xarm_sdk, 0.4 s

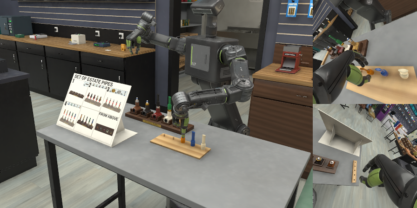R 382 -277 352, 0 0 -100, 100 0 0, 6, tips 15 32 124, 15 62 125, 7 44 74, -10 40 66, -21 39 59. L 451 299 58, -1 0 -100, 64 77 -1, 33, tips 15 -23 124, 24 -70 125, 7 -70 125, -10 -40 66, -22 -39 60. Base. Camera 1250 1250 642, -53 -78 -34, -83 56 1
right.set_servo_cartesian([382.2, -276.6, 352.5, -179.8, 0.1, 89.9])
right.set_gripper_position(53)
right.move_thumb(15.4, 32.0, 124.1)
right.move_index(15.3, 62.3, 125.3)
right.move_middle(6.6, 43.7, 74.2)
right.move_ring(-9.6, 39.8, 66.1)
right.move_little(-21.2, 39.3, 59.3)
left.set_servo_cartesian([451.3, 298.6, 57.5, -179.7, -0.3, 140.2])
left.set_gripper_position(289)
left.move_thumb(14.7, -22.8, 124.0)
left.move_index(24.2, -70.4, 125.1)
left.move_middle(6.7, -70.4, 124.7)
left.move_ring(-10.1, -39.9, 66.0)
left.move_little(-21.7, -38.7, 59.7)
base.move(0.0, 0.0, 0.0)

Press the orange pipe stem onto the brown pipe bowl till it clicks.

right.set_servo_cartesian([382.1, -276.4, 352.6, -179.9, 0.1, 89.9])
right.set_gripper_position(50)
right.move_thumb(15.4, 31.5, 124.0)
right.move_index(15.3, 62.5, 125.5)
right.move_middle(6.5, 43.8, 74.4)
right.move_ring(-9.7, 39.7, 66.0)
right.move_little(-21.4, 39.7, 58.9)
left.set_servo_cartesian([451.7, 297.6, 57.3, -179.8, -0.3, 140.2])
left.move_thumb(14.8, -22.6, 124.0)
left.move_ring(-10.2, -39.9, 65.9)
left.move_little(-21.4, -38.6, 59.8)
base.move(0.0, -0.3, 0.0)
